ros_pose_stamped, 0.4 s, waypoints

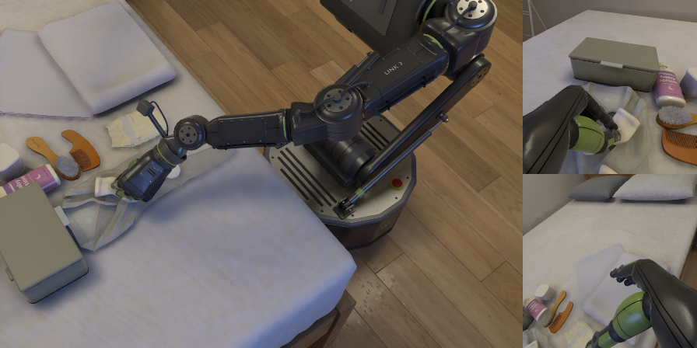R 468 -286 297, 68 32 -66, 30 -94 -15, 96, tips 15 -12 123, 21 106 124, 4 106 125, -13 107 122, -28 104 102. L 733 -35 37, 32 -55 -77, -87 -49 -1, 0, tips 15 -38 125, 17 -51 125, 7 -45 63, -10 -43 56, -22 -42 51. Camera 912 620 1015, -38 -42 -82, -80 59 7
right_pose: {position: {x: 0.4684, y: -0.2864, z: 0.2974}, orientation: {x: -0.903, y: -0.111, z: -0.394, w: 0.131}}
right_gripper: {position: 0.0960}
right_thumb: {thumb_x: 0.0149, thumb_y: -0.0120, thumb_z: 0.1231}
right_index: {index_x: 0.0211, index_y: 0.1056, index_z: 0.1242}
right_middle: {middle_x: 0.0039, middle_y: 0.1063, middle_z: 0.1253}
right_ring: {ring_x: -0.0126, ring_y: 0.1067, ring_z: 0.1216}
right_little: {little_x: -0.0282, little_y: 0.1043, little_z: 0.1022}
left_pose: {position: {x: 0.7326, y: -0.0346, z: 0.0366}, orientation: {x: 0.812, y: -0.476, z: 0.294, w: 0.168}}
left_gripper: {position: 0.0000}
left_thumb: {thumb_x: 0.0153, thumb_y: -0.0378, thumb_z: 0.1252}
left_index: {index_x: 0.0167, index_y: -0.0508, index_z: 0.1254}
left_middle: {middle_x: 0.0065, middle_y: -0.0447, middle_z: 0.0630}
left_ring: {ring_x: -0.0100, ring_y: -0.0428, ring_z: 0.0560}
left_little: {little_x: -0.0218, little_y: -0.0420, little_z: 0.0507}

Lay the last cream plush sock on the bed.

right_pose: {position: {x: 0.4683, y: -0.2863, z: 0.2975}, orientation: {x: -0.903, y: -0.112, z: -0.394, w: 0.130}}
left_pose: {position: {x: 0.7323, y: -0.0354, z: 0.0276}, orientation: {x: 0.812, y: -0.476, z: 0.293, w: 0.167}}
left_thumb: {thumb_x: 0.0153, thumb_y: -0.0318, thumb_z: 0.1237}
left_index: {index_x: 0.0157, index_y: -0.0624, index_z: 0.1255}
left_middle: {middle_x: 0.0066, middle_y: -0.0437, middle_z: 0.0702}
left_ring: {ring_x: -0.0100, ring_y: -0.0411, ring_z: 0.0622}
left_little: {little_x: -0.0209, little_y: -0.0404, little_z: 0.0558}
